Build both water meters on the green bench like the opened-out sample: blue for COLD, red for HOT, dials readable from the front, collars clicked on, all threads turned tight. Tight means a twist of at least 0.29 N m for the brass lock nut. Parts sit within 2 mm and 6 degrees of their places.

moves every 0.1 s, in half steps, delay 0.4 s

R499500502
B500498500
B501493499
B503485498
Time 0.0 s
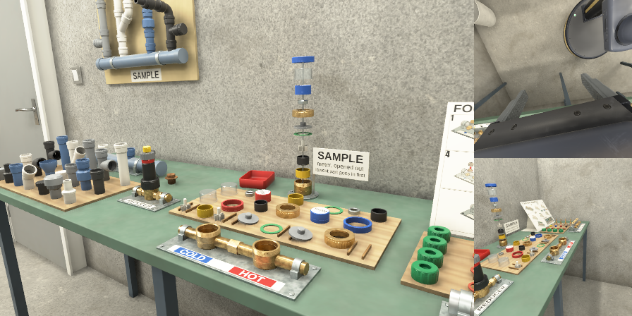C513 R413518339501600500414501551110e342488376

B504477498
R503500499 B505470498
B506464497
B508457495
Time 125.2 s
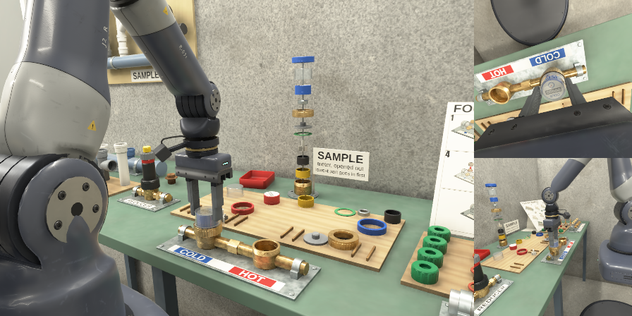C513 R482565413500600500420501560054e459442364

R513462500
R553464503
R596474508
R621496510
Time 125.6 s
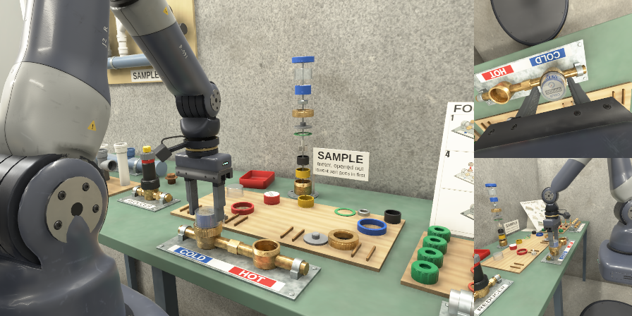C513 R482565413500600500420500560057e459442364

R626516510
R630526510
R629528509
R628530511
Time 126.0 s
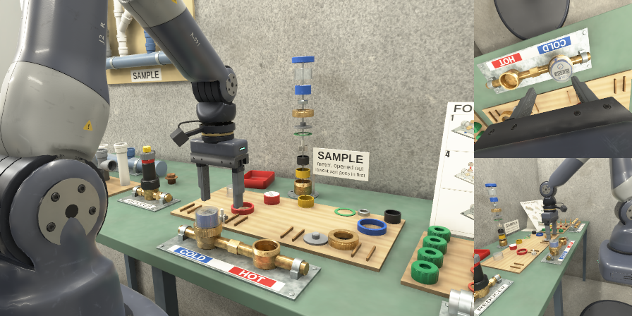C513 R493558413500600501420500560073e461441361

R630530510
R630530510
R629528509
R624528509
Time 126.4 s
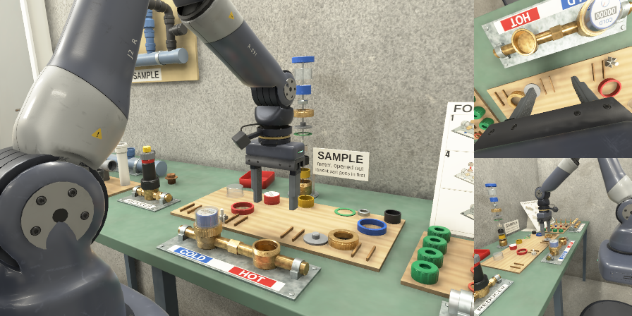C513 R521562416499600500420499560073e477449369

R610524511
R579518508
R552512505
R529506502
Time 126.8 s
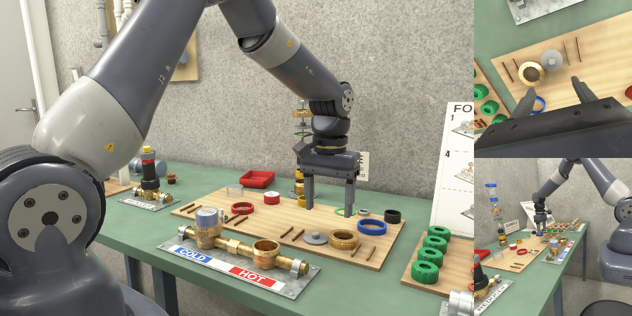C513 R549569418499600500420499560073e495462375

R516502499
hold
R500500500
hold
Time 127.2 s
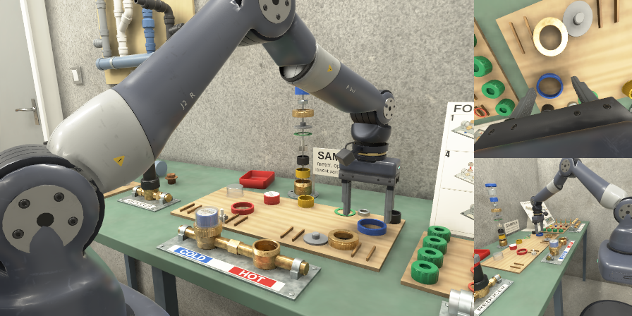C513 R568573419500600500420500560073e506474377

hold
hold
hold
hold
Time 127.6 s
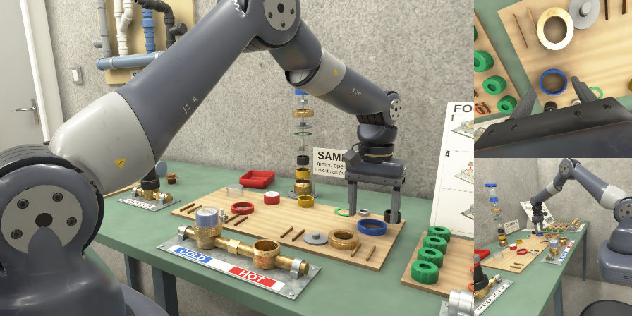C513 R570574419500600500420500560073e508476377

R496496498
hold
R498498499
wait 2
R499512497
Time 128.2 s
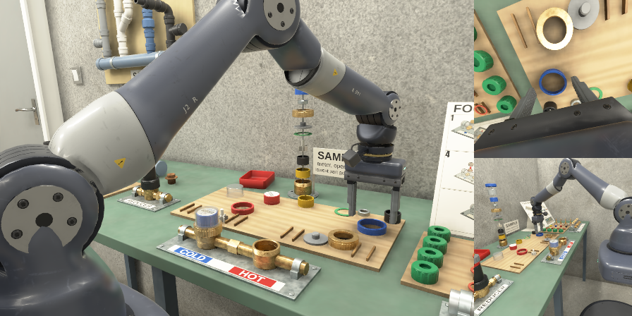C513 R570573419500600500420500560073e507476377

R501526498
R501528498
R498518499
R498510499
hold
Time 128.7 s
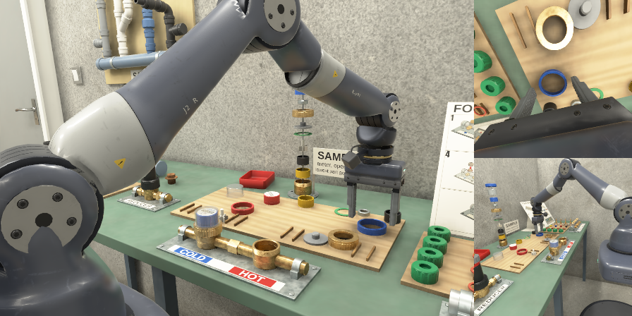C513 R570576419500600500420500560073e508476378

hold
R498498499500500500477
hold
hold
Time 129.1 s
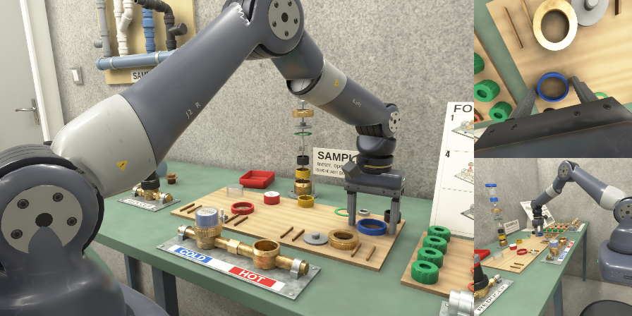C513 R570579420500600500420500560073e509479378

hold
R499498497
hold
hold
hold
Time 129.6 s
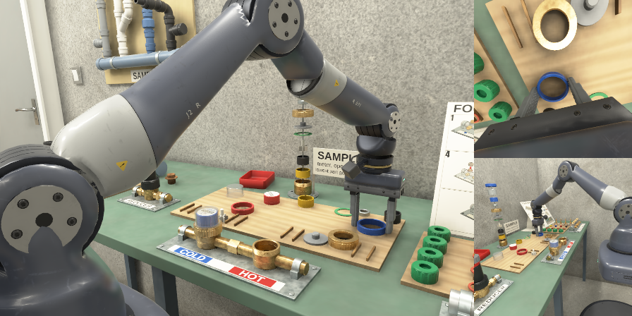C513 R570579420500600500420500560059e509479378

R488482498
R470466497
R435458495
R401460490
R380460488
R373464487
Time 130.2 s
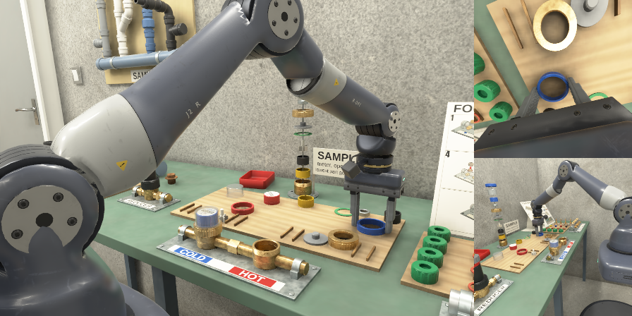C513 R569578419500600500420500560059e508477378

R373468487499500502500
R371468488
R371468488
R373470487
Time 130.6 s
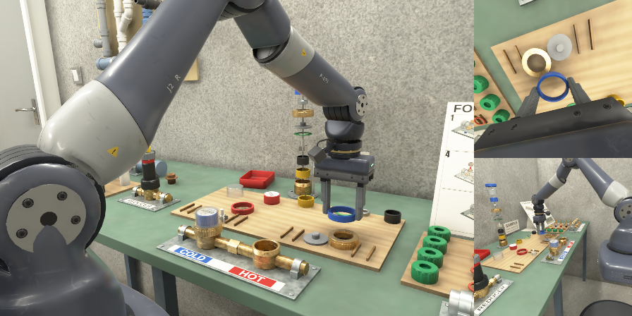C513 R550570418501600500420500560059e495462375

R371470488
R372470489
R380474488
R390482489
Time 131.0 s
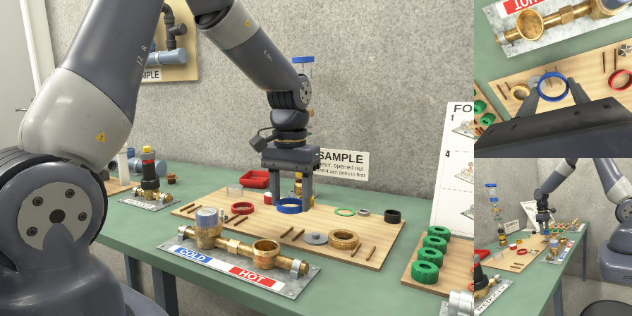C513 R522563416501600500420500560059e478449369

R418496493
R450508496
R476512499
R493510501
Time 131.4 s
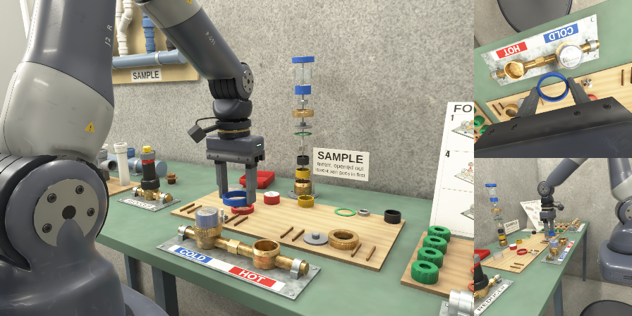C513 R495557414501600500420500560059e461441361

R500506500
hold
hold
hold
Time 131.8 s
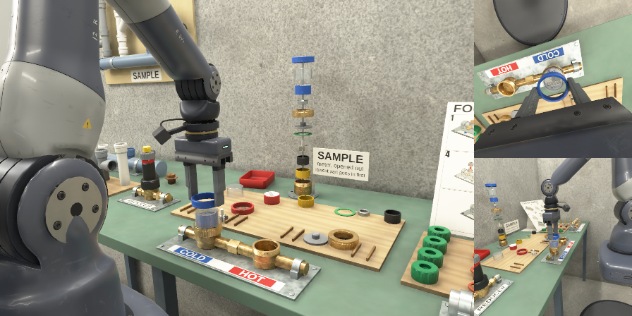C513 R482558413500600500420500560059e456440358

hold
hold
R503500499
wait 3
R501508498
R500516500
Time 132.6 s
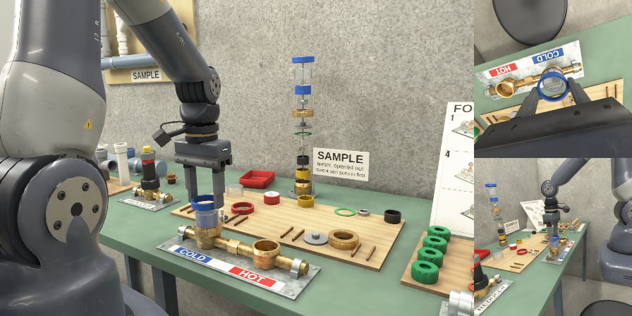C513 R482559413500600500420500560059e456440359

R500516500
R501512498
R501516498
R500522500
R501526498
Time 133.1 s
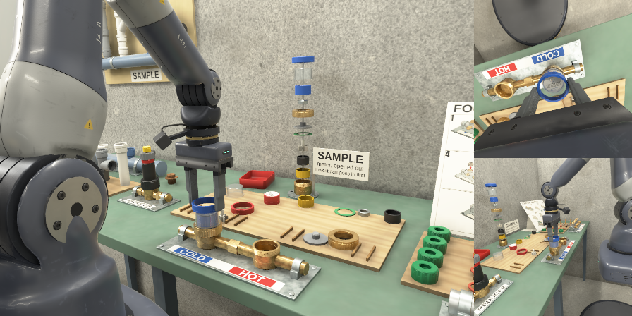C513 R482561413500600500420500560059e457440360

R501520498
R499514497
R498512499
R500510500
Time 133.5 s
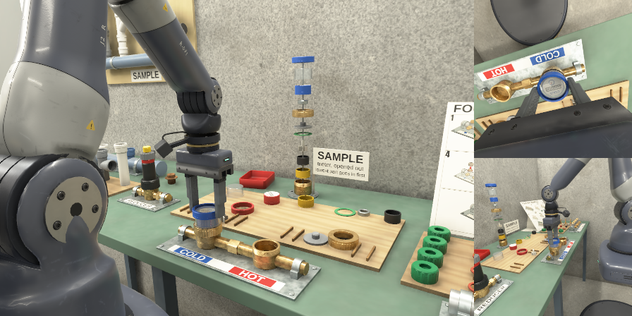C513 R482564413500600500420500560059e459442363

R501510498
R501516498
R501518498
R500512500
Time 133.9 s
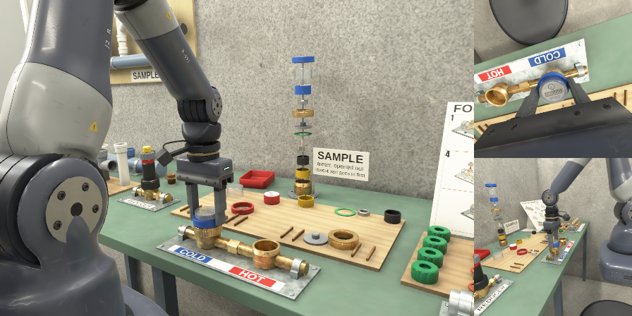C513 R482568413500600500420500560059e460443366

R500504500
R500498500
R500494500
R500492500
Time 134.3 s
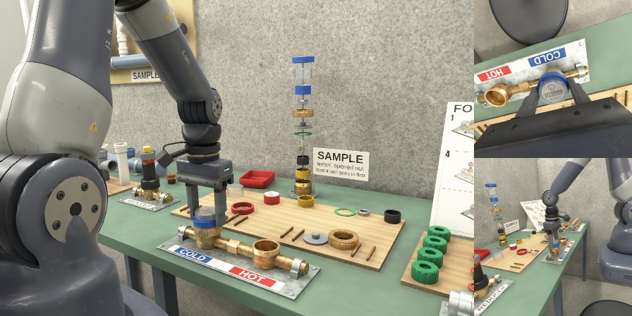C513 R482568413500600500420500560059e460443366

hold
hold
R501498498
hold
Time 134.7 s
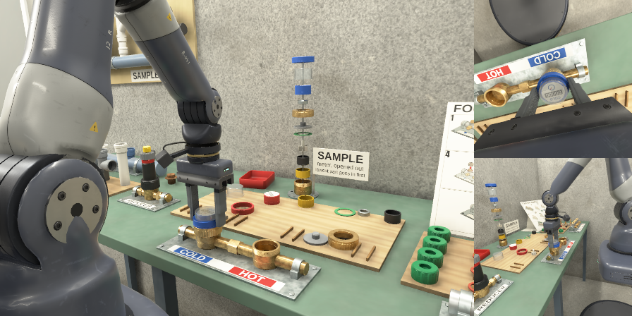C513 R482568413500600500420500560059e460443366

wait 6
R501500498500500500510
R501500498500500500509
hold
hold
R498494499
R498472499
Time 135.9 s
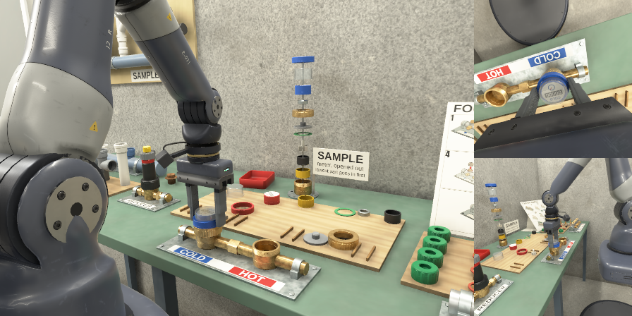C513 R482568413500600500420500560063e460443366

R504450502
R517432511
R534434525500500500487
R563470547
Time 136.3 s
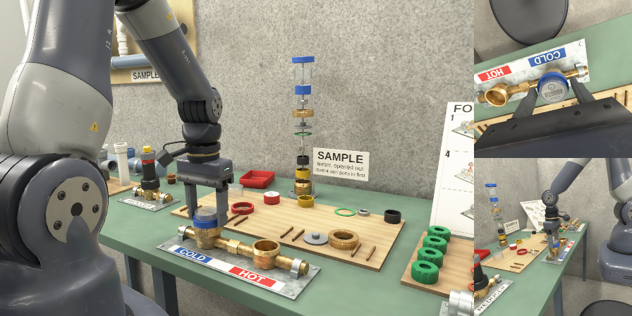C513 R482567413500600500420500560067e460443366

R589508567
R599530578
R598534575
R600534576
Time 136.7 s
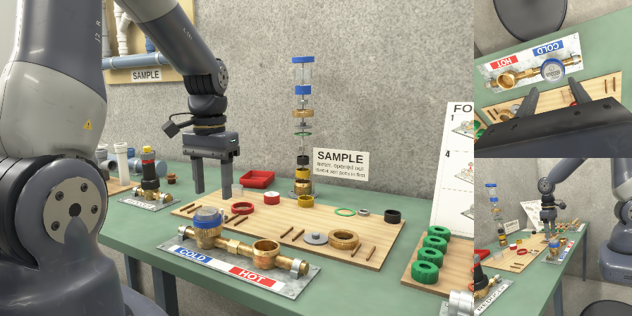C513 R487554417500600500420500560057e457440359

R600534576
R597534574
R598534575
R591532571
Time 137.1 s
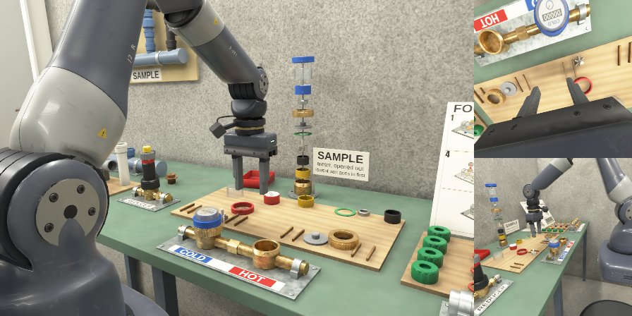C513 R509560433499600500420500560054e470449375

R582528564
R558520544
R536510526
R519504515
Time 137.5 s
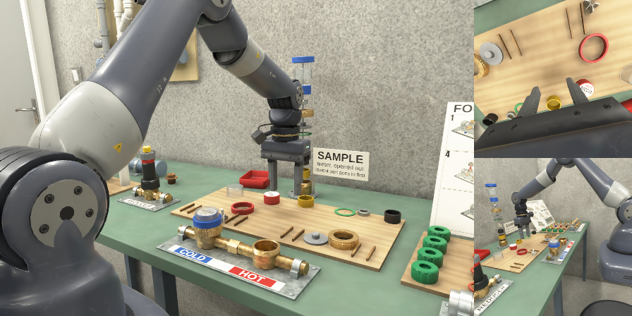C513 R530567450499600500420500560054e484465389

R510502507
R504502502
hold
hold
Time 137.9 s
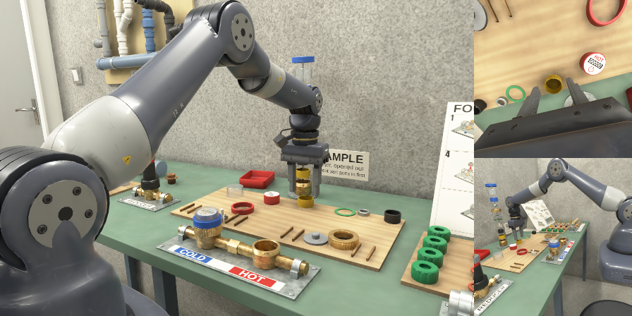C513 R542571458500600500420500560054e493480397

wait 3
R496496498
hold
hold
R501502498
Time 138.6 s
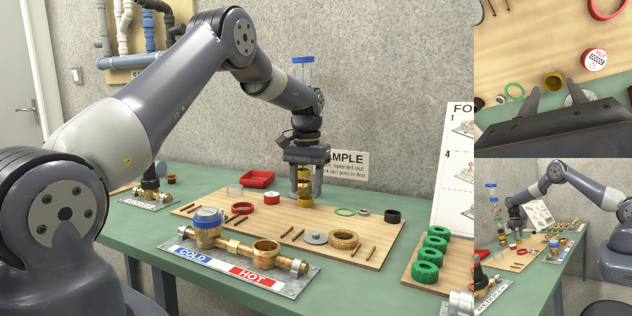C513 R543572459500600500420500560054e494482397

R501512498
R499520497
R498522499
R500518500
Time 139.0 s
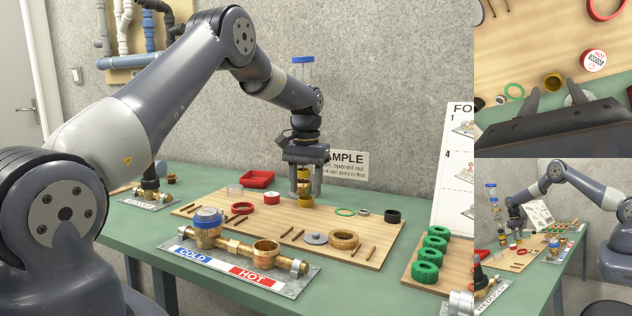C513 R542572459500600500420500560054e494482397

hold
R499502497
R499498497500500500480
hold
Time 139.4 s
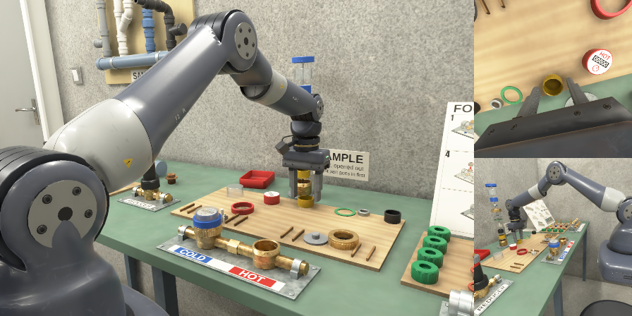C513 R542576459500600500420500560054e494483398

hold
hold
hold
R499498497500500500492
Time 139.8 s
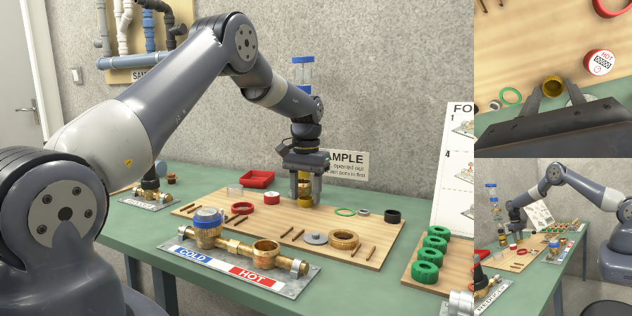C513 R542577459500600500420500560046e494484398

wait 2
R500498500
hold
R499496497
R495484488
R487470473
R472462442
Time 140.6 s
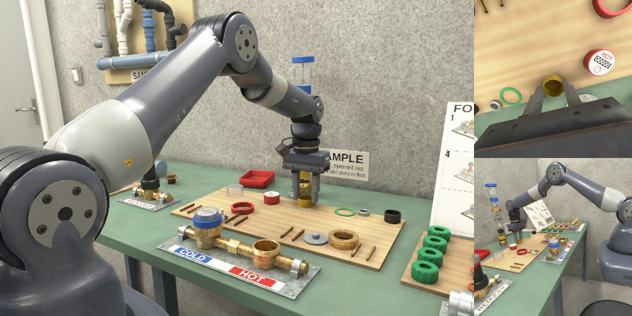C513 R542577459500600500420500560040e494484398

R457462410
R451466392
R446470385
R443472381
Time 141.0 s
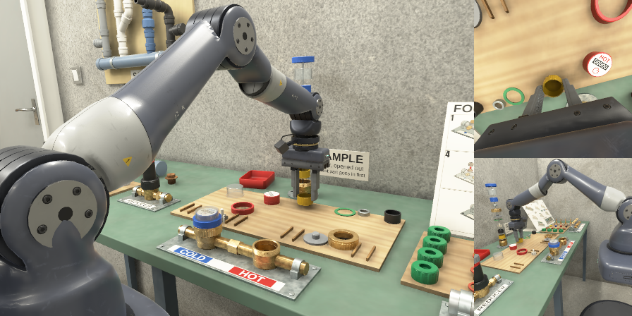C513 R541574457500600500420500560040e493480396

R444474384
R444474380
R445474382
R447476390
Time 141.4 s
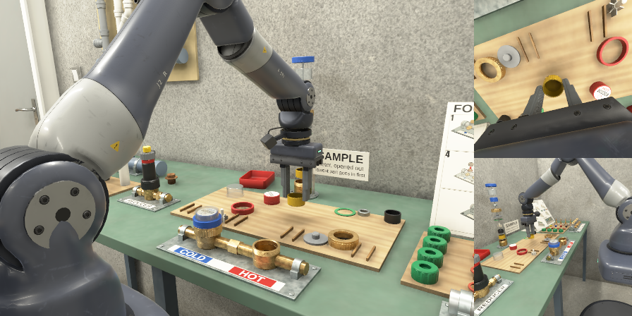C513 R531566435500600500420500560040e485460382

R453478400
R466484428
R476490451
R489494474
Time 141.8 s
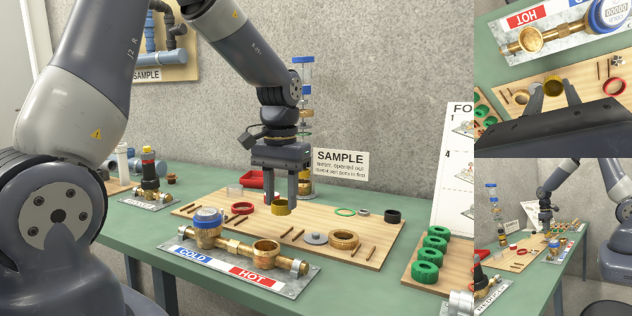C513 R519561410500600500420500560040e474446365

R494496486
hold
hold
hold
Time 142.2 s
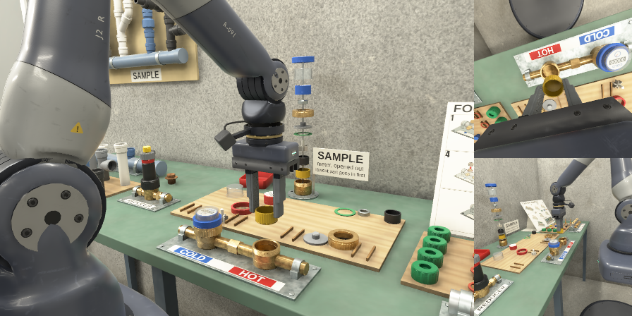C513 R511557394500600500420500560040e465440353

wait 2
R503500499
hold
R500500500
hold
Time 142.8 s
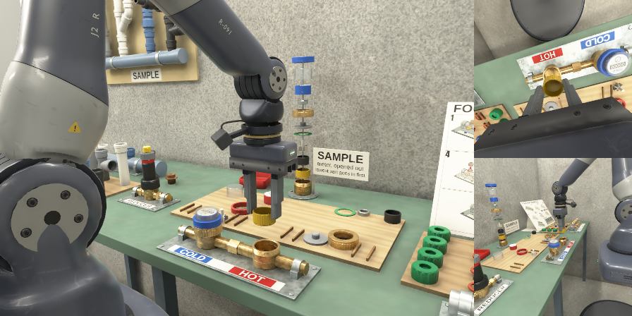C513 R510557392500600500420500560040e464440352

hold
hold
hold
hold
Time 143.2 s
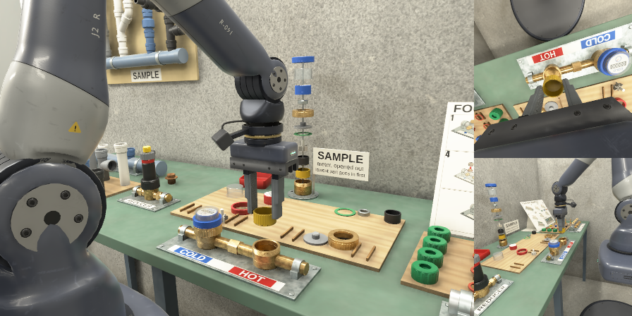C513 R510557392500600500420500560040e464440352

R501512498
R502526496
R502538496
R501540498
R501534498
R499524497
R499516497
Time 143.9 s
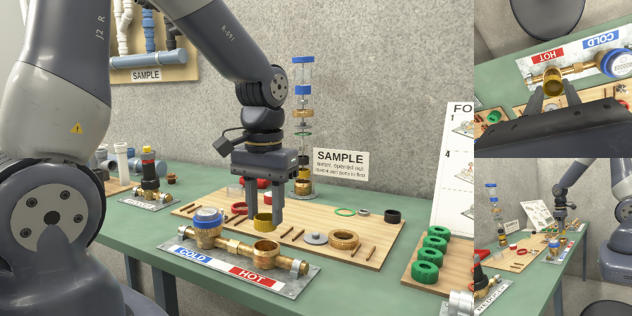C513 R510561392500600500420500560040e466440353

R500510500
R500508500
R500508500
hold
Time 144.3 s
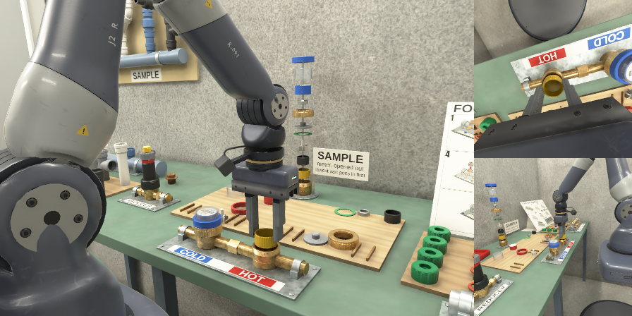C513 R510568392500600500420500560040e471443357

hold
hold
R500500500
hold
